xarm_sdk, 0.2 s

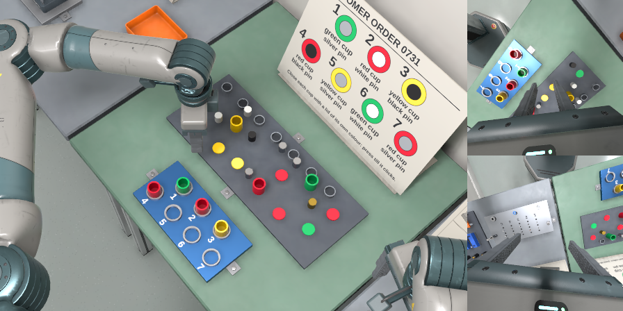R 662 39 216, 0 0 -100, 0 100 0, 128. L 447 514 102, -1 -1 -100, 28 96 -1, 42. Camera 323 -109 1267, 14 43 -89, 96 -30 1
right.set_servo_cartesian([662.1, 38.5, 215.9, -179.8, -0.1, 180.0])
right.set_gripper_position(850)
left.set_servo_cartesian([446.8, 513.8, 102.2, -179.3, -0.4, 163.8])
left.set_gripper_position(279)

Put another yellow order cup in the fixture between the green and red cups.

right.set_servo_cartesian([662.2, 38.2, 215.9, -179.9, 0.0, 180.0])
left.set_servo_cartesian([512.2, 547.1, 98.8, -179.7, 0.1, 166.3])
